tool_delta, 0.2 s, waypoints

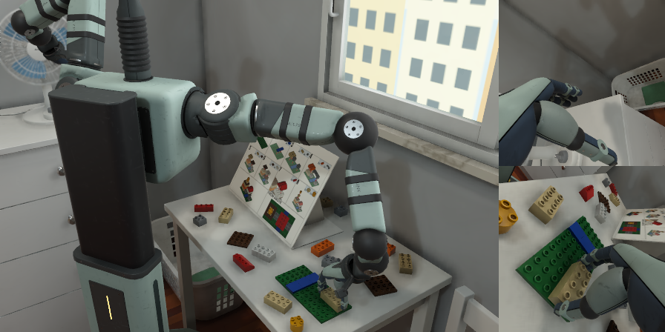R 194 763 847, 5 100 3, -54 0 84, 59, tips 13 5 105, 20 77 107, 5 76 105, -8 36 47. L -562 387 1424, 0 100 0, -41 0 -91, 81, tips 13 10 103, 18 -89 104, 3 -90 105, -11 -90 102. Base. Camera 792, -1 43 90, 100 1 0

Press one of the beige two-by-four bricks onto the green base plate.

R501500501500500500485t500518499i500497500m500486498r500500500 L500500500 B500500500
